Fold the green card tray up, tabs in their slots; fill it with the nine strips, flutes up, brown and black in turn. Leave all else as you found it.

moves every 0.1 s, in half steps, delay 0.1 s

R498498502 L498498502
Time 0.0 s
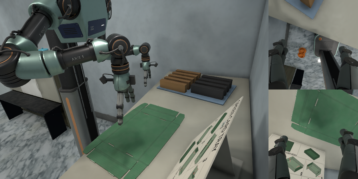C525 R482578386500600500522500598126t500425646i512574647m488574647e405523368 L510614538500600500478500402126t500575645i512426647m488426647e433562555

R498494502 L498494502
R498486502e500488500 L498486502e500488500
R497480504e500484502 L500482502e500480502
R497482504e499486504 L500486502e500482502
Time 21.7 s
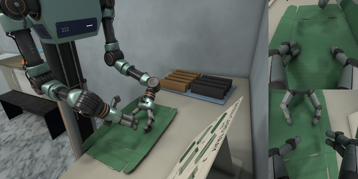C525 R484609399553577535573479436057t500462638i512536639m488536639e393560428 L491624422458561433419509558080t500554645i512454646m488459646e456560511

R555510468512522525500t500501497i500497494m500497494 L452498536t500494500m500495500
R553512465512522525500i500496495m500496495 L474526519t500494500m500494500
R560518463511522527500t500502498i500497497m500497497 L491542506
R562526461512520525500t500503497 L500542502
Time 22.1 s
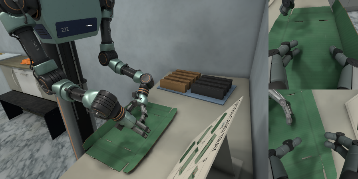C525 R496612392544583535565498424051t500464633i512532631m488532631e409555417 L483625428459561432419510558077t500548645i512454646m488455646e451560515

R551536467507512516500t500504497 L502528502
R538550473503506507500t500502501i500497499m500497499
R529554477t500499501i500499500m500499500 Lt500496501m500498501
R519536483t500501500i500499500m500499500 Lt500496501
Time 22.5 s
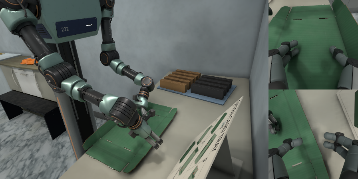C525 R506620386538585536558508419046t500467631i512530630m488530630e422546406 L483626427458560432419509558078t500550645i512454646m488455646e453560514

R509516494t500501498i500501500m500501500 Lt500496501
Lt500495501m500498501
hold
Lt500494501
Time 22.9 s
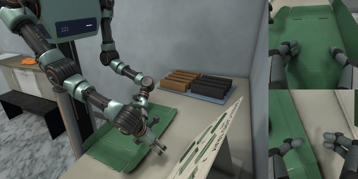C525 R508623385538585535558507419045t500468630i512530630m488530630e424544405 L483626427458560432419509558078t500549645i512454646m488454646e453560514

Lm500498501
hold
R500502500
Lt500494500
hold
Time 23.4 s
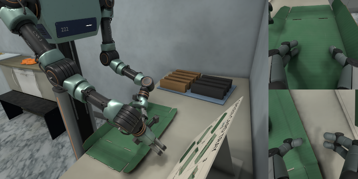C525 R507623385538585535558507419046t500468630i512531630m488531630e424544405 L483626428458560432419509558078t500549645i512454646m488454646e452560514

Lm500498501
Lt500493501
R497510506
R486526520500496500500
R476534530500494500500
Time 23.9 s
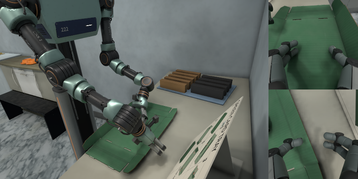C525 R506625386538585535559507419046t500468630i512531630m488531630e423545406 L483626428458560432419509558077t500548646i512454646m488453647e452560515

R472522527
R474502519502498500500
R484486511 Lm500499501
R489480506 Lt500493500
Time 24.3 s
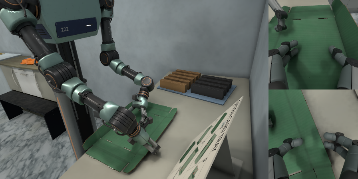C525 R501627391538585537561507421047t500468630i512531630m488533631e417550411 L483626428458560432419509558077t500548646i512454646m488453647e452560515

R488478508504500499500
R479478512507500497500m500495499
R466480520511500494500m500493498
R456484526514500492500m500491497 Lt500492500
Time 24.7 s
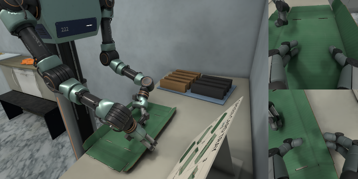C525 R498623393539583539561508421049t500468630i512531630m488538633e411553414 L483626428458559432419509558077t500548645i512454646m488454647e452560515

R454490528511500494500m500488496
R459496525509500498500m500485496
R461506525m500483495 Lt500491501
R463514524i500501501m500482495
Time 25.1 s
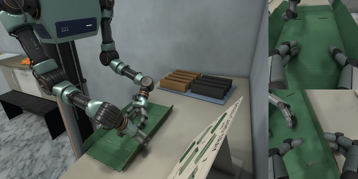C525 R491619398543579544562510422049t500468630i512530630m488538631e403557419 L483626428458559431419509558077t500548645i512454646m488453647e452560515

R467520522m500484496
R472520517m500484496
R481514513m500483495 Lm500500501
R498496502 Lt500491500
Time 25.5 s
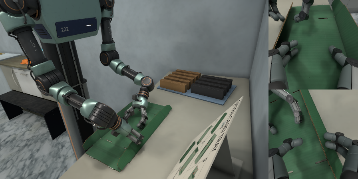C525 R486621401543578544562510422047t500468630i512531631m488534631e399558422 L483626428458560432419509558077t500548646i512454646m488453647e452560515

R516472491m500484495
R529452477503506505500
R535444468506514509500 Lt500491500
R527460464509522516500m500505503
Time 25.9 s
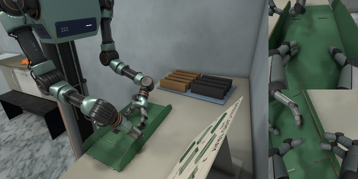C525 R489614398543579544560512421040t500468630i512531631m488519626e403557419 L483626428458560432419509558077t500547646i512454646m488452647e452560515

R517482465511526518500m500511504
R510498467512530521500m500512504 L499514508503498494500t500494499i500503499m500504499
R508502469512532523500 L490490522501498492500t500496499
R506500469512532523500t500499500i500501500 L483462535498498489500t500494494i500505494
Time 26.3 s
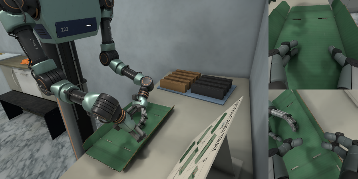C525 R492611391540581543541526412045t500468630i512531631m488529630e406555414 L482626429459561432418510557073t500545645i512456646m488453647e449560517

R503498472512532521500m500502500 L478436539496496489500i500504495m500505495
R501496476512532521500 L473438546494496489500t500497493i500504493m500511486
R501496474512532521500m500501500 L467452555492498486500t500497494i500504493m500505493
R501500472512530521500 L468474561492500486500t500490490i500511490m500508490
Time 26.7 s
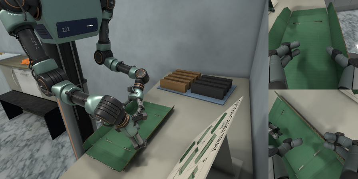C525 R493611385537583541515539409047t500467630i512532631m488531631e409553409 L478615437466562429418517555059t500539638i512462639m488464638e436558528

R506502471512532521500 L467494567491500484500i500511493m500509494
R506502471510532522500 L468506571489500484500i500511496m500511495
R503500472510530522500 L466510573489500482500t500496499i500506499m500509499
R503498472512530521500 L472508560493500484500t500497500i500506499
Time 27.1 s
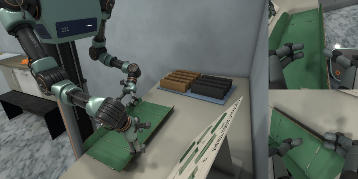C525 R494611379533585541487547413047t500467630i512532631m488532631e413549403 L472614451473561425421530553039t500530629i512474631m488474631e427552544

R503498472512530521500 L484504532t500496501i500505500m500505500
R504500470510532520500t500499501i500501501m500501501 Lt500496500i500505500m500505499
R504502470510532520500 Li500500499m500501499
R503502476509526518500i500501501m500501501 Lt500493497i500503498m500503498
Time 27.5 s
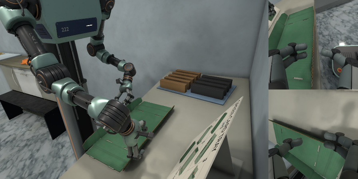C525 R495611373530586541461550423048t500467630i512532631m488532631e418545397 L469615457476560424423536553028t500525630i512480631m488480631e425550547

R500498490504512509500 Lt500496500i500501500m500501500
R498496500502504502500 Lt500499500m500501500
Lt500496499i500505499m500505499
Lt500499500i500501500m500501500
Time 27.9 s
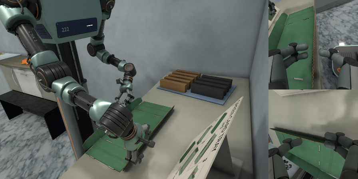C525 R496611370528586542451550429049t500466631i512533632m488533632e419543396 L469615457476560424423536553023t500521629i512481630m488481630e425550548

Lt500495499i500504499m500504499
Lt500501501i500498501m500498501
R498498502 L500502500t500501501
R497498504
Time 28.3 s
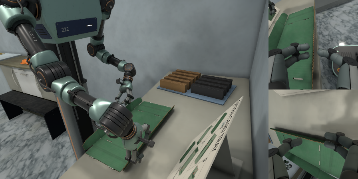C525 R496611370528586542451550429049t500466631i512533632m488533632e419543396 L469615457476560424423536553018t500518629i512483630m488484630e425550547

hold
hold
R498498502
L500502500t500498500i500502500m500502500
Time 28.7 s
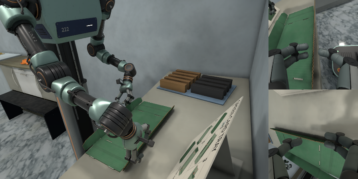C525 R495611370528586542451550428049t500466631i512533632m488533632e419543396 L469615457476560424423536553021t500519629i512482630m488482630e425550547

L505522495498500500500t500497499i500502499m500502499
L510544490498500498500t500497500i500502500m500502500
L512546490498500498500t500496500i500505500m500505500
L509536494
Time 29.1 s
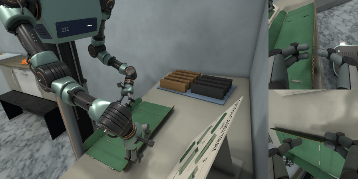C525 R495611370528586542451550428049t500466631i512533632m488533632e419543396 L471622455476560423423537552015t500516629i512484630m488484630e429553544

L505520497t500497500i500505500m500505500
R498502502 L500506500t500497500i500505500m500505500
R498530502 Lt500497500i500505500m500505500
R496560501 Lt500497500i500505500m500505500
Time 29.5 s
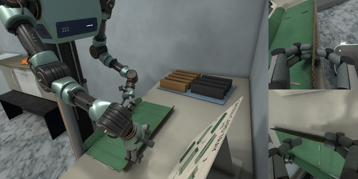C525 R495613370528586542451550428049t500466631i512533632m488533632e420543395 L472625454477560423423537552005t500512629i512490630m488491630e430554543

R479552514 Lt500496500i500505500m500505500
R458520529 Lt500496500i500504500m500504500
R445500544 Lt500499499i500501499m500501499
R442492558 Lt500495496i500504497m500505497
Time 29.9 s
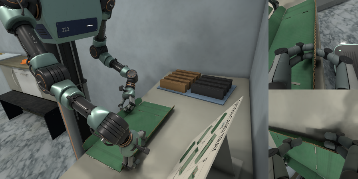C525 R488620375528587542451550428050t500466631i512533632m488533632e413549400 L472625454477560423423537552000t500510630i512494631m488493631e430553543

R452490570502500498500 Lt500490492i500507494m500508494
R471490578505500497500 Lt500489492i500508495m500509494
R494492576509500496500 Li500508496m500510495
R516494566511500494500 Lt500489494
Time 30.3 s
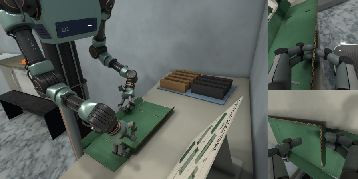C525 R482619390530585544452553430050t500466631i512533632m488533632e403556413 L472625454477560423423537552000t500510628i512495629m488494630e430554543

R524496547509500494500 Lm500509495
R514496523 Li500509495
R486494499500500500500
R448486476493500505500
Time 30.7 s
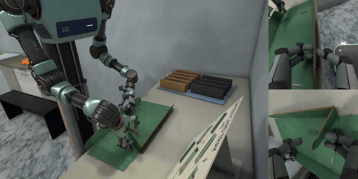C525 R484618396532582547454557432050t500466631i512533632m488533632e403557416 L472625454477560423423537552000t500509629i512494630m488494630e430554543

R419478466491500506500
R408470468491500506500
R408472489
R407476517498498502500
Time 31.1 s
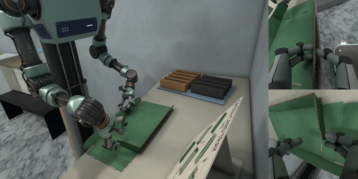C525 R467613390529586542451551429050t500466631i512533632m488533632e388559416 L472625454477560423423537552000t500509629i512494630m488494630e430554543

R411484542
R414492557
R415498561
R415498563
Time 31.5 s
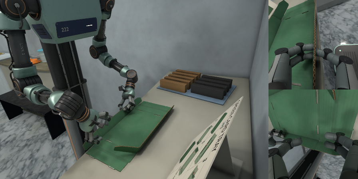C525 R449611400528586542452550428050t500466631i512533632m488533632e369559424 L472625454477560423423537552000t500509629i512494630m488494630e430554543

R415498561
R417500564
R431516552
R462548529
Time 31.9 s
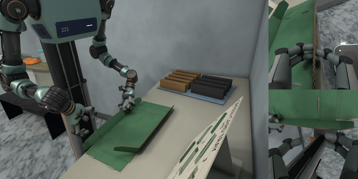C525 R434611412528586542452550428050t500466631i512533632m488533632e354556431 L472625454477560423423537552000t500509629i512494630m488494630e430554543

R502560500
R539540477
R566510464
R573494467
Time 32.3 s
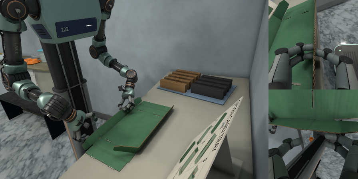C525 R438620410528586542452551428050t500466631i512533632m488533632e358557432 L472625454477560423423537552000t500509629i512494630m488494630e430554543

R575492480
R578490496502500498500
R572492516505500497500
R557492533509500494500
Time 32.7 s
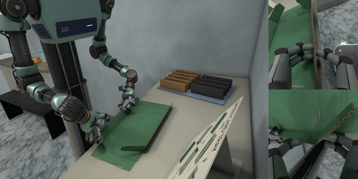C525 R453619408529585544452552429050t500466631i512534632m488533632e374560432 L472625454477560423423537552000t500510629i512493631m488495630e430554543

R536494535509500494500
R518496524
R503496493498502500500
R497486451493502503500
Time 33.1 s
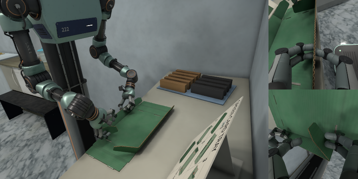C525 R458618412531583547453556431050t500466631i512533632m488534632e378560434 L472625455477560423423537552000t500509629i512494630m488494630e430554543

R491480421489502504500m500498500
R478482412487502502500m500499500
R470486413487506495500
R470490411484510489500
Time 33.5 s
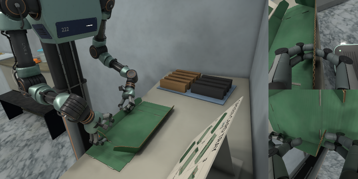C525 R455615394532587539451550428050t500466631i512533632m488533632e374560421 L472625454477560423423537552000t500509629i512494630m488494630e430554543

R471502417484510487500
R469522425488508490500
R472530442493506495500
R485518471
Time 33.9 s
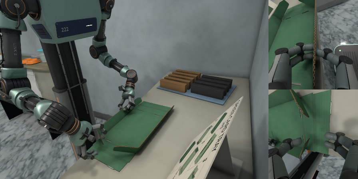C525 R449618379540587529451547427050t500466631i512533632m488533632e365557411 L472625454477560423423537552000t500509629i512494630m488494630e430554543

R497504493
hold
hold
hold
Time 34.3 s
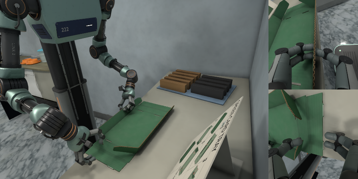C525 R449619378540587529450547427050t500466631i512533632m488533632e364556410 L472625454477560423423537552000t500509629i512494630m488494630e430554543

hold
R499498504
hold
L499498504
hold
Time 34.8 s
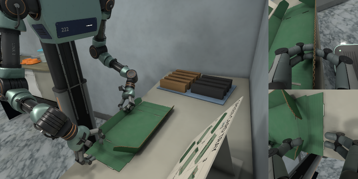C525 R449619378540587529450547427050t500466631i512533632m488533632e364557410 L472625454477560423423537552000t500509629i512494630m488494630e430554543

hold
R499512504 L500480500
R499526508 L500462500
R499532508 L502458500
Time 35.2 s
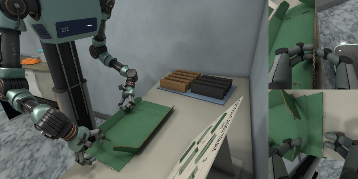C525 R449621378540587529450547427050t500466631i512533632m488533632e365557411 L472621454477560423423537552000t500509629i512494630m488494630e429553544

R502530509 L502466500
R509520516 L502480500
R517510528 L500492500
R524502537 L500502502
